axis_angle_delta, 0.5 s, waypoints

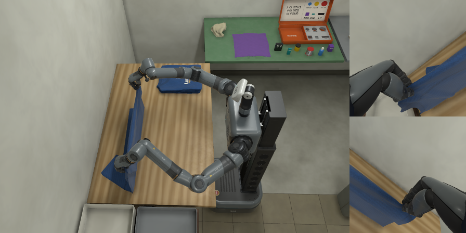R 723 -293 283, 1 0 -100, 100 1 1, 0, tips 16 36 124, 24 50 125, 6 50 125, -13 47 121. L 723 291 283, 0 0 -100, -100 1 0, 1, tips 17 -34 125, 24 -50 125, 6 -52 126, -13 -48 121. Base. Camera 347 994 1758, 6 -58 -81, -100 -3 -5

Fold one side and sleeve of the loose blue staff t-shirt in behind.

right position: -2.0 -0.1 -2.5; rotation: 0.35 -0.94 0.04 0.6; thumb: 0.5 3.1 -1.4; index: -0.2 -1.8 -0.8; middle: 0.0 -1.0 -0.6; ring: 0.0 0.0 0.0
left position: -2.0 -0.1 -2.5; rotation: -0.53 -0.04 0.85 0.5; gripper: 0.0; thumb: 0.4 -3.3 -1.4; index: -0.2 1.9 -0.9; middle: 0.0 1.1 -0.6; ring: 0.0 0.0 0.0
base: 0.0 0.0 0.0
